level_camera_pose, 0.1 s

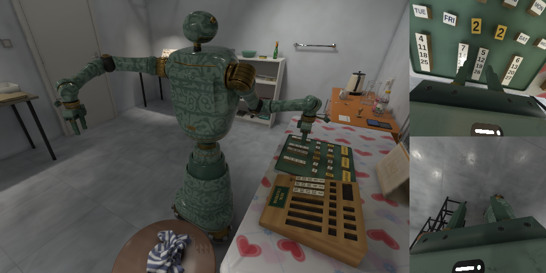R -631 445 890, 0 100 0, -1 0 100, 55. L 534 537 921, 5 100 -3, -51 0 -86, 38. Base. Camera 1369, 0 48 88, 100 1 0
R342611473500600500499500600055 L634634480505600497449500414038 B500500500

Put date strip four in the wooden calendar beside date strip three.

L639635493503600498450500414038
